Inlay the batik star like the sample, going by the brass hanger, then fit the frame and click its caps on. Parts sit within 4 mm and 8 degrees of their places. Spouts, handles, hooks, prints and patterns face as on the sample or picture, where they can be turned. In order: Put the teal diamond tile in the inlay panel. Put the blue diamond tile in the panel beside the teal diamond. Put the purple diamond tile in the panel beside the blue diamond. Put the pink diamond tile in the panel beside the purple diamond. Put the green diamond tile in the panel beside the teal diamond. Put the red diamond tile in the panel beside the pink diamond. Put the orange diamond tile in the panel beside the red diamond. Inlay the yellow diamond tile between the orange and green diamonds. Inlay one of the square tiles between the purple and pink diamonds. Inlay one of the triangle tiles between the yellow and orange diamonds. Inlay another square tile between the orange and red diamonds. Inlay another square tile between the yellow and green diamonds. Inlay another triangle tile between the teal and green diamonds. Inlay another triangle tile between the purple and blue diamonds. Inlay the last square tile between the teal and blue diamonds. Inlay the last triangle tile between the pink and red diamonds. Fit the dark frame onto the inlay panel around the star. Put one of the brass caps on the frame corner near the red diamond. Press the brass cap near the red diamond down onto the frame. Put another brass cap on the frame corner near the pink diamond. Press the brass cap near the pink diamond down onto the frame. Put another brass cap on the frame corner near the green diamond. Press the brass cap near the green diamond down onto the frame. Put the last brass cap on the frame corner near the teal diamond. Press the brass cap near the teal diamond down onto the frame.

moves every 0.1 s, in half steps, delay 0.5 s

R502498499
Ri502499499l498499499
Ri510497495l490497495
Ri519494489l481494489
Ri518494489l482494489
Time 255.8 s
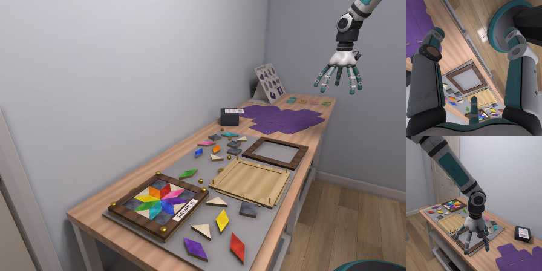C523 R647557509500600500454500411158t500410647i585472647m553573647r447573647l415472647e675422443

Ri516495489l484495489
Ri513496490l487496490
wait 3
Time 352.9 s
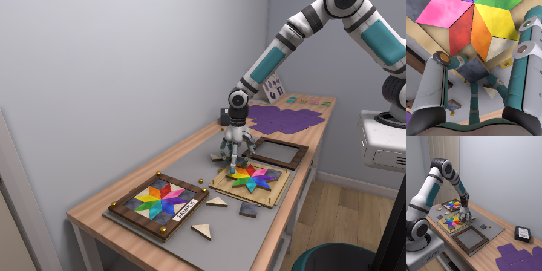C523 R532616460500600501416499554055t500465646i609465633m521529646r479529646l394466635e602479445

Rt500501500m500499500r500499500
R503500501t500499500m500499500r500499500
R501500502499500498500m500501500r500501500
R501498502498500497500m501501500r499501500
R501496502493500488500t500499500r499502500
R503492501487500482500m501502500r498502500
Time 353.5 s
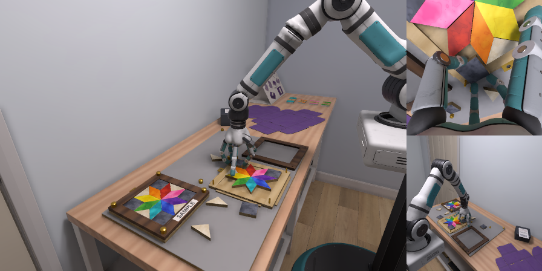C523 R532618460500600501416499554055t500465646i609465633m521529646r479529646l394466635e600480445

R505492497489498486500t500498500m501502500
R513496490493498493500i502499498l497499497
R519496486m501501500l495498496
R521496485t500499500i503499497
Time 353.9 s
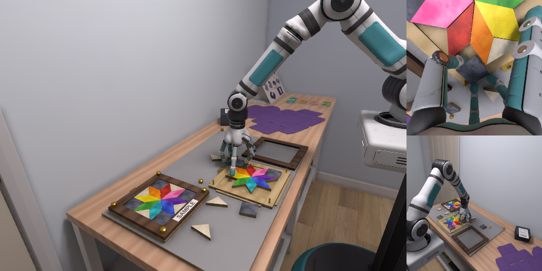C523 R532618460501600501416501554056t500463647i609465633m521529646r479530646l394466635e600481446

R518498487l496498497
R512500493
R508498498i503499497l499500499
Rl498500498
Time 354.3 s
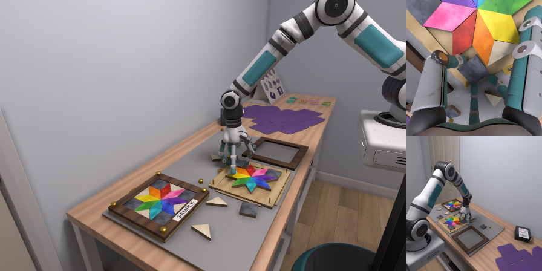C523 R533617459511599493416513553061t500462647i609465632m522531647r478532646l394466635e598483447

R501488502
R499480503i503499497l497499497
R498474501503500505500
R502472499505502509500
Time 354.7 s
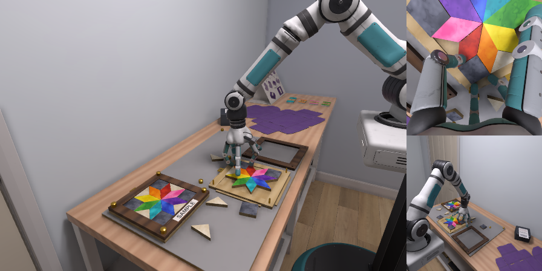C523 R537617456511599493416513553062t500461647i610464632m523532647r477532646l389464631e599482446

R503480501504502507500
hold
hold
hold
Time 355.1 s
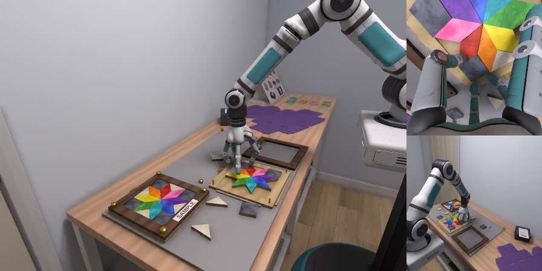C523 R537615457511599493416513553062t500461647i611464631m523532647r477532646l390464632e600481446

R504496514502500503500t500498500m501501500r499501500
R503492531503500505500t500495500m504504500r497504500
R503488559504502507500t500491500m505507500r495507500
R502486583504502507500t500489500m507509500r493509500
